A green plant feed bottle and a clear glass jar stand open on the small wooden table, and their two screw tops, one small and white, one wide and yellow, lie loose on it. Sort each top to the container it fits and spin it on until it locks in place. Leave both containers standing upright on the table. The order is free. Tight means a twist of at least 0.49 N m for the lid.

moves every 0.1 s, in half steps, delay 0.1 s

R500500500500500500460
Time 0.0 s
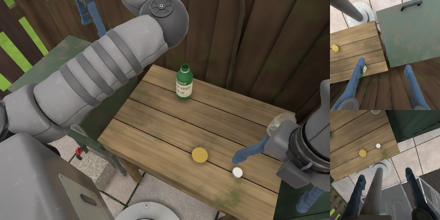C558 R545610276500600500574500433124e583558203 L435604395500600500438500578124e493560340

R501506502500500500460 L494500500504498510500
R502516506500498500460 L484500500507496526500
R506532513 L476498503515494548500
R507548520500496500460 L471498507521492567500
R510560526500494500470 L480494507527498577500
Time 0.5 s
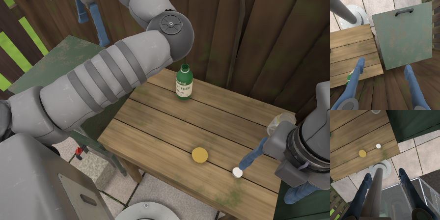C558 R545614278500600500575500434071e583560204 L431604396478597506438481576124e498574336

R512570529500492500500 L495492510531506581500e513724438
R514576531500492500500 L521492511534518582500e480748438
R515578532500492500500 L544496514533530580500e443760444
R513578533502492499500 L570506516530542574500e407750446
R513578533502492499500 L588516513527552570500e381726452
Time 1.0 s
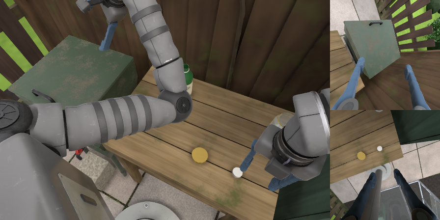C558 R548627284500600499578500438056e584566208 L434602398435571529466439572124e498612326

R513578533502494499500 L604530510520560565500e375692445
R513580533502494499500 L616542508514566562500
R512580532503492500500 L623554501509570559500
R512578532503492500500 L628564494503572556500
R512578532500492500500 L630574487498574555500
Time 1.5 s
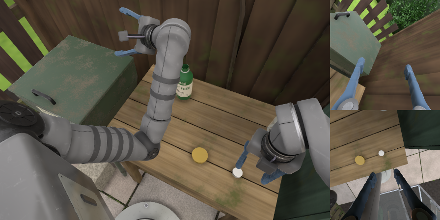C558 R551645291500600500582500442056e584577215 L459611399435530570534429562124e469656312

R515578532500492500500 L630582479495576555500
R513580533502492499500 L629592472491576553500e377564456
R515580532502492499500 L626600464491576553500e379552462
R514580531502494499500 L618608455488574553500e380542472
R512578532502494499500 L611614448486574554500e376534486
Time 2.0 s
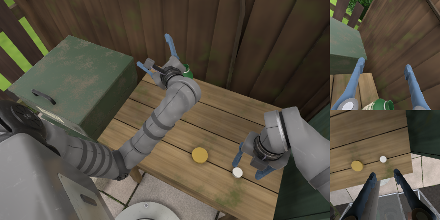C558 R553660297500600500585500447056e583584220 L483627394467517593580452537124e449667304

R511576528500494500500 L600620439485572556500e375524500
R510572523500494500500 L590626432485572556500e376516510
R509564516 L576628441487566552500
R504556510 L564628460489558545500
R502544506 L547610490492542533500
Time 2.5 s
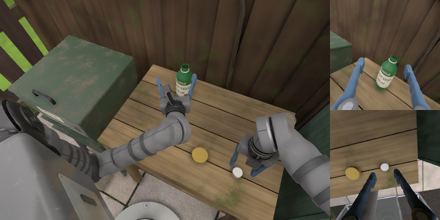C558 R555675303500600499587500450056e580592225 L502652382508521597599489494124e424672302

R501536504e494528500 L530584519
R503522503 L517552528
L507524523
R500504500 L502508511
hold
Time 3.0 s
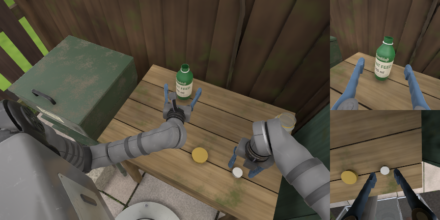C558 R556681303500600499586500450056e579597226 L508667384519525595598500480124e415671310

hold
hold
R500512500 L502504517500500500472
R500526500 L505508533
R500542500 L509514553
R500548500 L513518560
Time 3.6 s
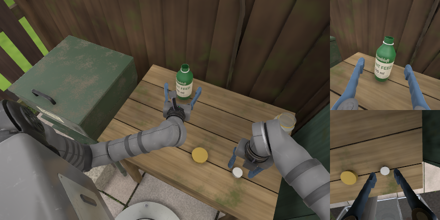C558 R556683303500600500586500450056e579599226 L508667387519525595598500481124e416670313

R500548500 L513518563
R500544500 L512516559
R499536498 L510512547
R500526500 L508508536
R500516500 L504506520
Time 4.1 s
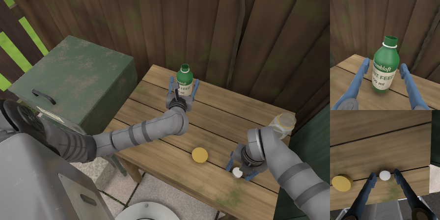C558 R555692303500600499587500450056e578604226 L510671399519525595598500481096e418668320

hold
hold
hold
hold
R500500500502498499465 L500500500500500500465
hold
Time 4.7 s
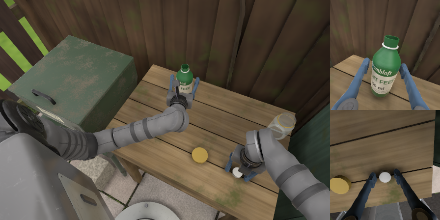C558 R555694303500600500587500450056e577604226 L511671401519526595598500480096e418668321

hold
R500500500500500500500
hold
hold
R498484501 L503494495
R498458504500502500500 L505484485500502500500
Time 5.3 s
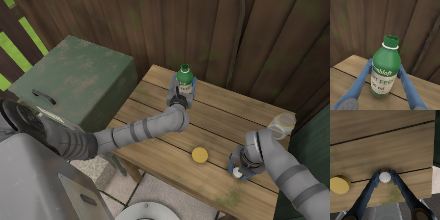C558 R555694303500600500587500450034e578604226 L511671401519526595598500480069e418668321

R489428521500506500500 L511480467500506500490
R474404546500514500500e495456539 L518484447500512500500
R458392571498520501500 L524492431500516500500
R448388586498524501500 L529496421500518500500
R444390591500526500500 L530498416500518500500e487506476
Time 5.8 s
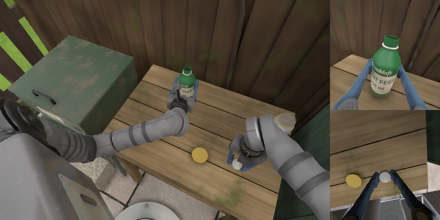C558 R551678311500600500583500444034e576595235 L514669392525526593597500474069e417669317

R444390594500526500500 L530498416500518500500
R444390594500526500500 L530498416500520500500
R444390594500526500500 L530500416500520500500
R441392597500526500500e435444589 L528500417500520500500
R441396600500526500500e425448590 L528500417500518500500
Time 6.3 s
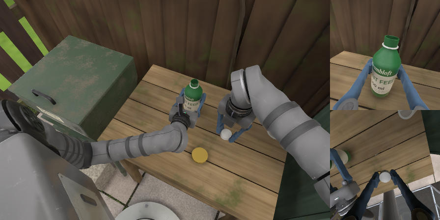C558 R541657328500600499572500431034e568585250 L520668376536526590593500463068e415670313

R439418604502526499500 L526502424500516500500
R438448605502524499500 L523504435500514500500
R441482597502520499500 L517508450500512500500
R452506579503516500500 L511516467
R468514552503510500500 L507516481
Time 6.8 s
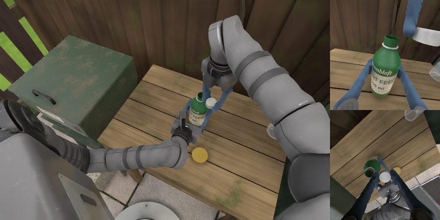C558 R528642349500600499559499419034e550577269 L525669361546526585588500453068e414671308

hold
R495506510
hold
hold
hold
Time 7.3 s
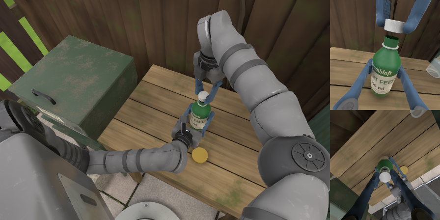C558 R524644355500600500555500416034e542578274 L526671359547526584587500451068e413671307

R501504502
R501508502
R501512502
R500514500
R500514500
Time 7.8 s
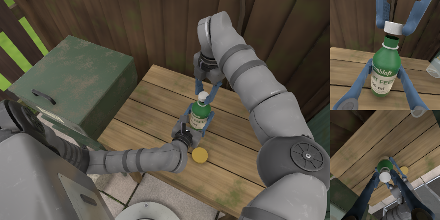C558 R524645356500600500555500416034e542579274 L526671359547526584587500451068e413671307

R500514500
R501514502
R500514500
R500514500
R500514500
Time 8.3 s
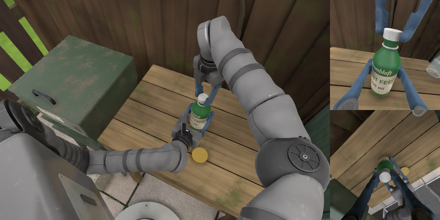C558 R524648356500600500555500416034e542581274 L526671359547526584587500451068e413671307

R500514500
R500516500
R500500500
hold
hold
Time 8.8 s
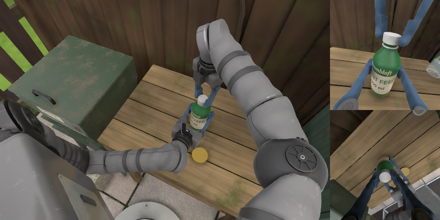C558 R524649356500600500555500416034e542582274 L526671359547526584587500451068e413671307

hold
hold
hold
R500500500500528500500
R500500500500560500500
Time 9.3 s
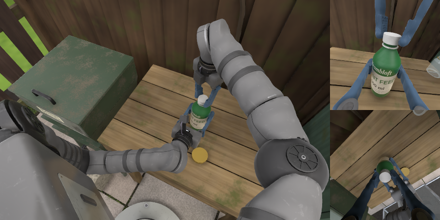C558 R524649356500600500555500416034e542582274 L526671359547526584587500451068e413671307

R500502500500598500500
R500502500500624500500
R500502500500642500500e500524500
R500502500500650500500e500528500
R500502500500652500500e499530498
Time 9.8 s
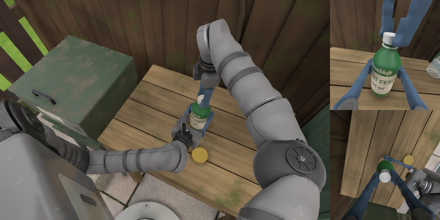C558 R524649356500600499482499402034e542585274 L526671359547526584587500451068e413671307

R501502502502652499500e499528498
R501502502502650499500
R500502503502650499500
R501502502502652499500e502510499
R501502502502652499500e503502497
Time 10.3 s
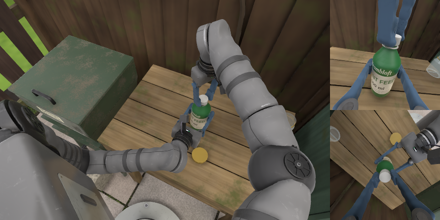C558 R524649355500600499409499459034e541589274 L526671359547526584587500451068e413671307

R501502502502652499500e503498497
R501502502502650499500e502500499
R501502502502650499500e502502499
R501502502502652499500e500502500
R503502503500652500500e502500499
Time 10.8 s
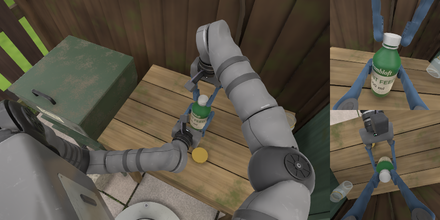C558 R524650355500600500420500560034e541589274 L526671359547526584587500451068e413671307

R503502503500652500500e500502500
R503502503500652500500e502498499
R501502502502650499500
R501502502502640499500e503500497
R501502502502628499500e503502497
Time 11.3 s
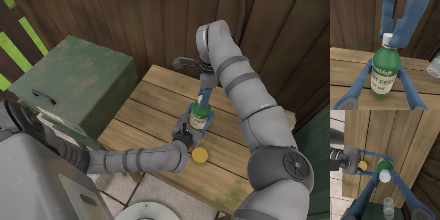C558 R524650356500600499516501599034e541589274 L526671359547526584587500451068e413671307

R503502500503610500500
R503502500503594500500e503498497
R503500500502574499500
R503500500500556500500
R503500500500540500500
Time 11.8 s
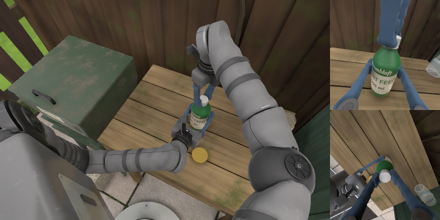C558 R524650356500600500579500561034e542589274 L526671359548525584587500450068e413671308

R503500500500526500500
R501500502500516500500
hold
hold
hold
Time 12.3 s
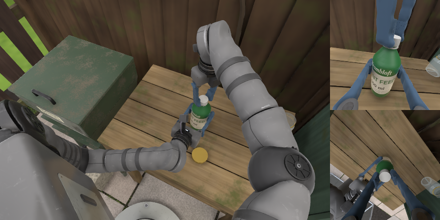C558 R524650356499600500589501546034e541589274 L526671359549526583586500450068e412671308

R500502500502504499523
hold
hold
hold
hold
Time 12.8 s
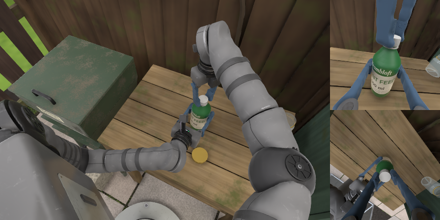C558 R524650356500600500589500546043e542590274 L526671359548526584587500450068e413671308

hold
R498482501
R500450500
R511426488500486500500
R525422465500460500500
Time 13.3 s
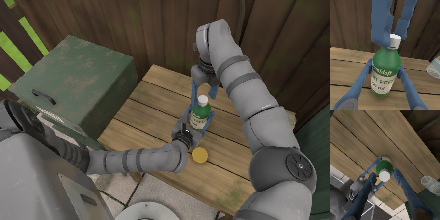C558 R524646356500600501589500545057e542586274 L526671359547526584587500451068e413671307

R543438443499434498500
R552458428497416500500
R556474422497406500500 L497494508
R558482417498404501500 L493484522500496500500
R554490416498404501500 L484478546500492500500
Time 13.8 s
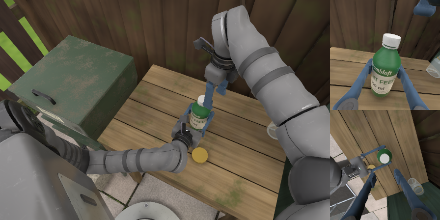C558 R533635344501600500557499582057e558578262 L525671360547526584587500451068e413671308

R544500414498404501500 L476482569500486500500
R533514410497404500500 L469492589500480500500
R523524408500404500500e558504420 L465496597500476500500
R516530406498404501500e553508421 L465498600500476500500
R513532406498404501500 L465498600500476500500
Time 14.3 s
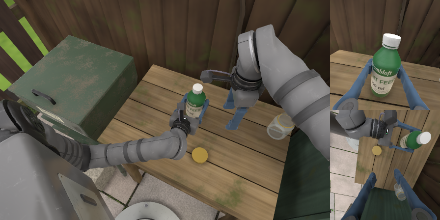C558 R541637326500600501492499600057e571576245 L520668375537526589592500462068e415670313

R512532407497406500500 L467500596500478500500
R512532410499408498500 L469500586500480500500
R510528420500420500500 L474506568500484500500
R507522435498436501500 L483514547
R504514456498458501500 L490516528
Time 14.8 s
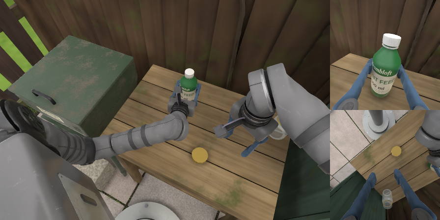C558 R544643309500600501437500578057e578576232 L514669392525526593597500474068e417669317

R501508477498476501500 L495514512
hold
hold
hold
hold
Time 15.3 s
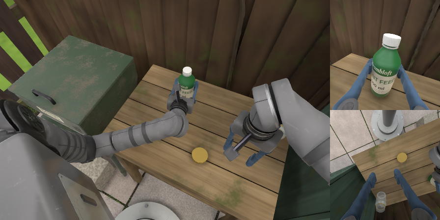C558 R544644303500600500423500564057e580576228 L513671395523526594597500476068e417669319

R500500500500502500526 L500500500500500500540
L500500500500500500540
L500500500500500500540
L500500500500500500540
L500500500500500500540
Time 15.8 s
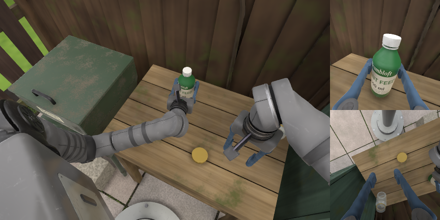C558 R544644303500600500424500565059e580576228 L513671395523526594597500476084e417669319

hold
hold
hold
hold
hold
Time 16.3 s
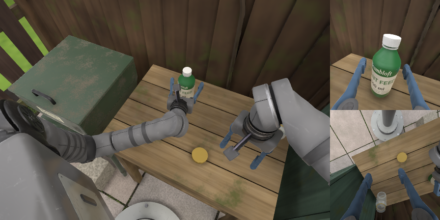C558 R544644303500600500424500565083e580576228 L513671395523526594597500476124e417669319

L495502483
L489502454
L490504416503502500500e482514449
L501500382504506499500e483516432
R498504501500488500500 L535500373510512496500e498514438
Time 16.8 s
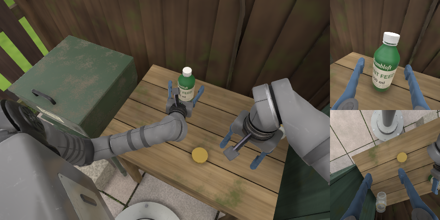C558 R544644303500600500424500565083e580576228 L512671389524526594597500476124e415670315

R493512504500470500500 L581494386517522493500
R487524506500446500500 L624490408522530489500
R481534509500426500500 L648488421524538487500
R478540508500412500500 L659488430521552487500
R475542511502404499500 L664490436515568490500
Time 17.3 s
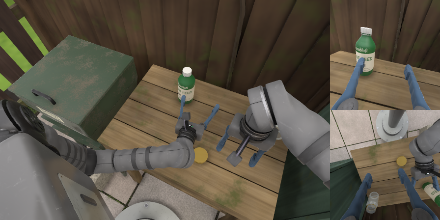C558 R542648304500600500408500539083e579576230 L531670366541512590591499458124e422671309

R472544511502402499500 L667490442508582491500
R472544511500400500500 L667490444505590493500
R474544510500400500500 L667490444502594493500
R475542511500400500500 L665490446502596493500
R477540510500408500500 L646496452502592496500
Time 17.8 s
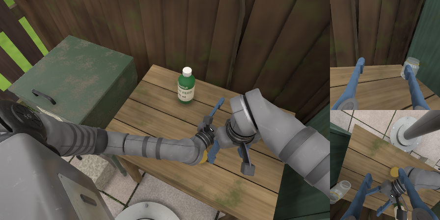C558 R537657306500600500405500469083e577576236 L566668353584502554554498416124e430662332

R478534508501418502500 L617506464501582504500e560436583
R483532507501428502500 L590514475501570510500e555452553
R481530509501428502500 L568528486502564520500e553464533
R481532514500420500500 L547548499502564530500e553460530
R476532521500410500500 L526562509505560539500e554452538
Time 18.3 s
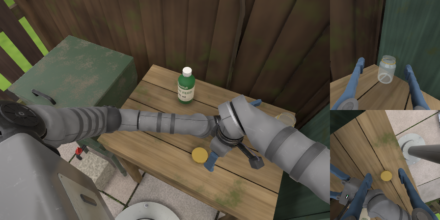C558 R533664308500600500433500426083e575577239 L587668347600503508508500400124e439655342

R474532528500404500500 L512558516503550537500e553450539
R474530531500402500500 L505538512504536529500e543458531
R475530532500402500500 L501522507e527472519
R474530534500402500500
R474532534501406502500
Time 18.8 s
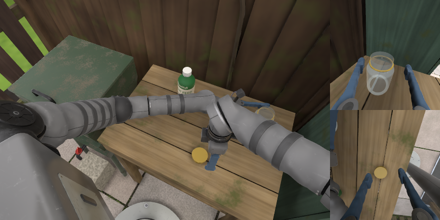C558 R528670313500600499493499400083e570577247 L591678348594524477476500403124e449647347

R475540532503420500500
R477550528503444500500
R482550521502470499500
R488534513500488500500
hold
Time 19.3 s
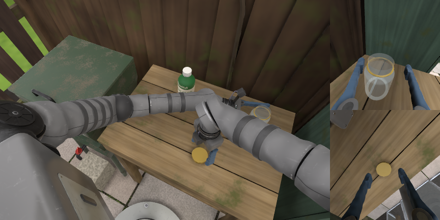C558 R523679320500600500543500410083e564581255 L591679348594526476475500403124e449646348

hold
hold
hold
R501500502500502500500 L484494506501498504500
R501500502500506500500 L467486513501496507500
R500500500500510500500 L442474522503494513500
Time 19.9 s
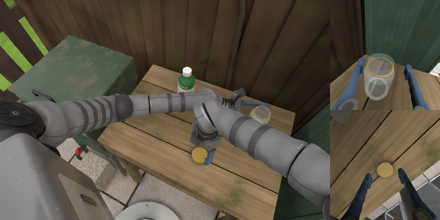C558 R522681320500600500544500410083e563582256 L590679348594526476475500403124e449646348

R500500500500514500500 L420468524503492516500
R500500500500514500500 L407462528503492519500e416412595
R500500500500514500500 L403466529502492520500e410452558
R500500500500512500500 L425486523503492519500e428500515
R502500499500512500500 L455510518503492516500e458528489
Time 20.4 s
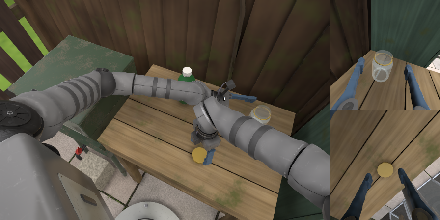C558 R522681320500600500536500407083e564583256 L573672354591538483481500402124e430632366

R500500500500510500500 L488526511502494511500e489536475
R500500500500508500500 L507532505e510532475
L511524501
hold
hold
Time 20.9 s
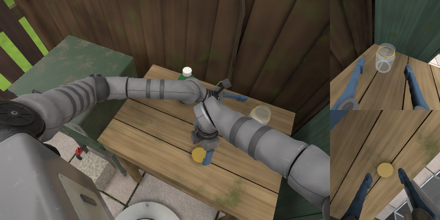C558 R522681320500600500530500405083e564583256 L571676356589544486484500401124e430637362

hold
hold
R500512500 L516506497500500500474
R500524500 L530514495
R502540499e497532503 L549522492
R500548500e496538501 L557528492
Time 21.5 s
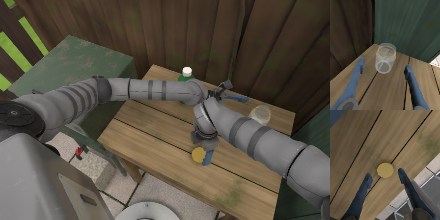C558 R522683320500600500530500405083e563584256 L573677355589544486484500401124e432638361

R500548500 L559528491
R500544500 L556528491
R500534500 L544522493
R500526500 L533518495
R500516500 L520512498
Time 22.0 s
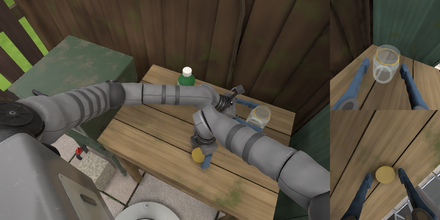C558 R522692320500600500530500405083e562591257 L585683353589544486484500401098e446640356

hold
hold
hold
R500500500500500500465 L500498500500500500460
L500498500500500500460
L500500500500500500460
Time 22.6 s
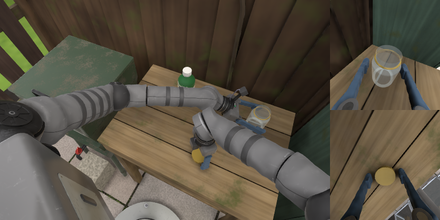C558 R522694320500600500530500405083e562592257 L587684353589544486484500401098e447640355

hold
L500500500500500500460
L500500500500500500460
R502494499 L499498498500500500490
R506472498 L496492495500500500490
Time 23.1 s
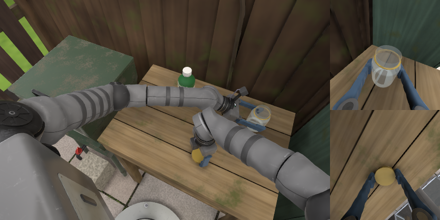C558 R522694320500600500530500405061e562592257 L587684353589544486484500401071e447640355

R517448495500502500500 L494484490500502500490
R553434488500504500500 L489482478500512500500
R592434478500506500500 L485486465500524500500
R625440467500508500500 L483492459500532500500
R638444464500510500500 L483496456499534498500
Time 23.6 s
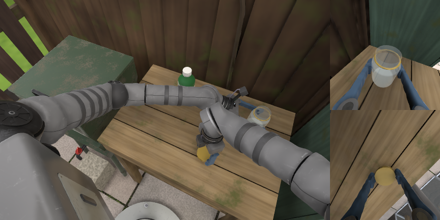C558 R532683318500600500528500404061e569583249 L585682349587544480477500403070e446638357

R641446467499510498500 L484502464499528498500
R639444479499508498500 L486508469499520498500
R621436514499508498500 L490512479
R601426555499508498500 L494514487
R585424591500510500500
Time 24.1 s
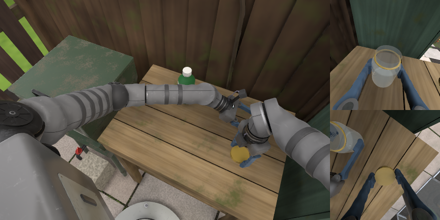C558 R559671315500600500522500402061e575575239 L582683343583543466462500408070e446641355

R576434611500510500500 L499504498
R573458614502510499500
R569482612500508497500
R556504592
R541516568500504497500
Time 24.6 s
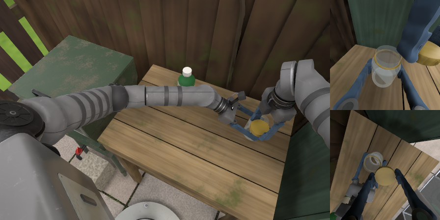C558 R575661337499600499515499401061e560578259 L582684342583543466462500408070e446641355

R523514538
R511510519
hold
R501502502502500499500
hold
